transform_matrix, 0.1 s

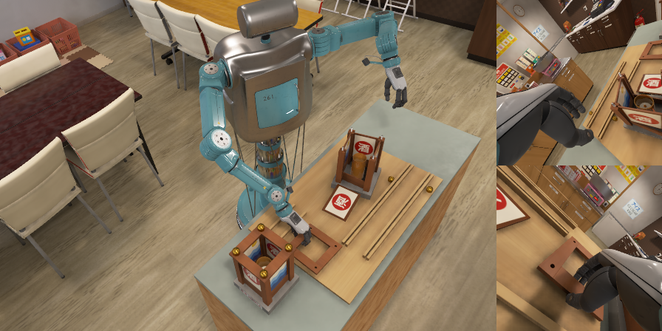R 592 -158 833, 5 1 -100, 94 34 5, 26, tips 15 25 124, 21 66 125, 4 67 126. L 400 361 1154, 0 0 -100, -100 0 0, 34, tips 15 -22 124, 24 -72 125, 6 -71 125. Base. Camera 1279 -565 2101, -65 22 -73, 42 90 -10
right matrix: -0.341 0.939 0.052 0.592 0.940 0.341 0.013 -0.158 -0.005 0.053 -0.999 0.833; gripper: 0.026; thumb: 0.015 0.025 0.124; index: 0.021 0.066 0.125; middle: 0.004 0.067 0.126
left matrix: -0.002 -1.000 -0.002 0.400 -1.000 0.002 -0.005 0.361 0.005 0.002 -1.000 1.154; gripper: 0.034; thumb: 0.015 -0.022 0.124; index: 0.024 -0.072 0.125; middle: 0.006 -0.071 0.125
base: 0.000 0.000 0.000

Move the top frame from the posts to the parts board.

right matrix: -0.325 0.945 0.044 0.592 0.946 0.324 0.022 -0.157 0.006 0.049 -0.999 0.827; gripper: 0.011; thumb: 0.017 0.051 0.116; index: 0.020 0.050 0.120; middle: 0.005 0.057 0.122
left matrix: -0.002 -1.000 -0.002 0.400 -1.000 0.002 -0.005 0.361 0.005 0.002 -1.000 1.155; thumb: 0.015 -0.023 0.124; index: 0.024 -0.071 0.126
